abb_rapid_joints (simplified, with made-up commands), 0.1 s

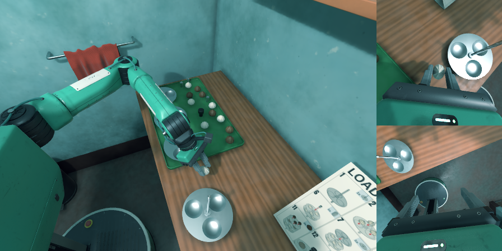R joints 123 51 -96 118 -62 98 -112, 451 -218 302, 0 0 -100, 0 -100 0, 110. L joints 88 48 -93 114 -108 58 29, 605 132 90, 39 -35 -85, -67 -74 0, 32. Torso joints 525. Base. Camera 517 -195 706, 7 66 -74, 99 -16 -4
T_ROB_R: MoveAbsJ [123.4,51.2,-95.6,118.1,-61.9,98.2,-112.1], v10, fine, tool0;
T_ROB_R: g_MoveTo 110.0;
T_ROB_L: MoveAbsJ [87.9,48.0,-92.8,114.0,-108.2,58.2,28.9], v10, fine, tool0;
T_ROB_L: g_MoveTo 32.5;
Set_torso [525.1];
Set_base [0.0,0.0,0.0];

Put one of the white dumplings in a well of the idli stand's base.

T_ROB_R: MoveAbsJ [123.7,51.1,-95.3,117.7,-61.5,98.6,-112.2], v40, fine, tool0;
T_ROB_L: MoveAbsJ [89.3,43.2,-94.0,116.9,-111.3,60.1,37.4], v300, fine, tool0;
T_ROB_L: g_MoveTo 29.9;
Set_torso [520.2];
Set_base [0.0,-0.1,0.0];
